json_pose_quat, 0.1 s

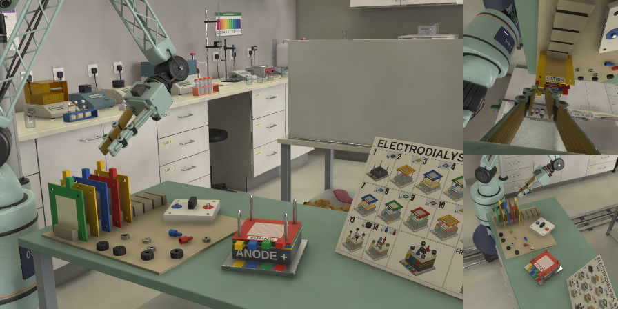R 414 14 1057, -38 -73 -57, 89 -46 0, 26. Base. Camera 1005 -1465 1397, -15 96 -23, 99 15 -3
{"arm": {"position": [0.414, 0.014, 1.057], "rotation": [0.240, 0.757, 0.461, -0.395], "gripper": 0.026}, "base": [0.000, 0.000, 0.000]}

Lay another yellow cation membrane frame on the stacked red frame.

{"arm": {"position": [0.407, 0.001, 1.045], "rotation": [0.240, 0.757, 0.462, -0.394], "gripper": 0.025}}
